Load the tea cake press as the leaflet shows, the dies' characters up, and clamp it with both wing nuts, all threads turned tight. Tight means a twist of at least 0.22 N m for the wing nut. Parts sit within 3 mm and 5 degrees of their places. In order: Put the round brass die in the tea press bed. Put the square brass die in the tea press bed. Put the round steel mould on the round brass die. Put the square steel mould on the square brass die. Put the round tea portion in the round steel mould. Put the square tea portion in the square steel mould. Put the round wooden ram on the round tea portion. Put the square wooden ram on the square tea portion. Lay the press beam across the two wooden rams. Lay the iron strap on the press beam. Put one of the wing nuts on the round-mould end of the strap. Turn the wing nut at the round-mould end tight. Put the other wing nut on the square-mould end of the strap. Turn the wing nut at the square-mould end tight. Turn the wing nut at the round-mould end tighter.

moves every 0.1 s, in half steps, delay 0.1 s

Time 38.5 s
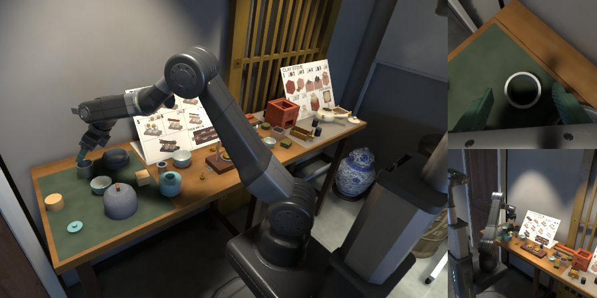C535 R386651441446584503506500600073e488555398

R494514500
R491526501
R490534498
R492538497
R496536499
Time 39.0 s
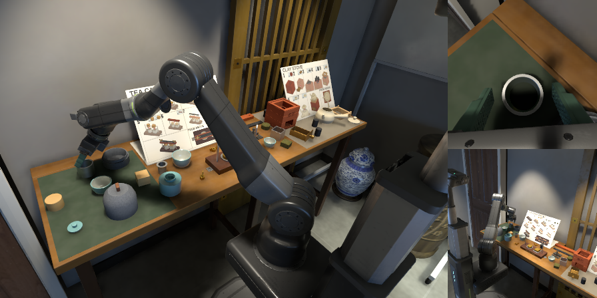C535 R384659441446584503505500600073e483559400

R500534500
R502530501
R502520501
R503512499
hold
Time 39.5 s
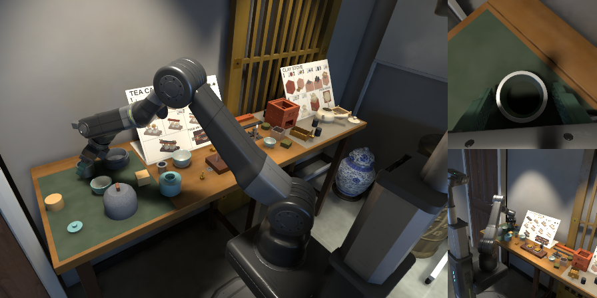C535 R383666441446584503505500600073e480562401

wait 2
R502498501500500500460
R502498501500500500460
R502498501500500500460
hold
R503496499500500500460
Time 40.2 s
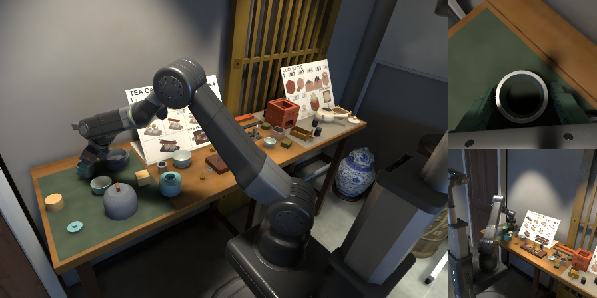C535 R383666441446584503505500600057e480563401

R503496499499500502490
R503492499499500502490
R504486499500500500490
R508472501
R519458500
